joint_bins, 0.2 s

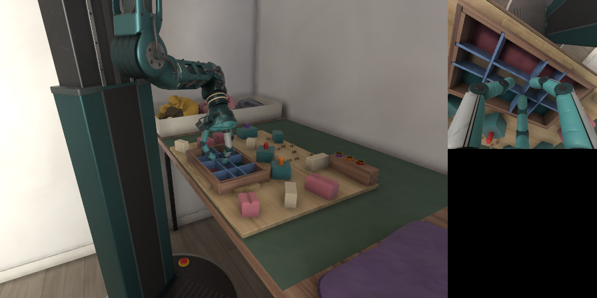R joints -88 -16 98 -33 -105 -58, 142 157 63, -1 1 -100, -81 58 1, 31, tips 0 -24 152, 20 12 152, -21 12 152. Torso joints 825. Base. Camera 488 -470 374, -44 82 -37, 89 46 -2

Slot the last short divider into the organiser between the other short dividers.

128 128 128 128 128 128 56 128 128 128 128 128 128 128 128 128 128 128 128 128
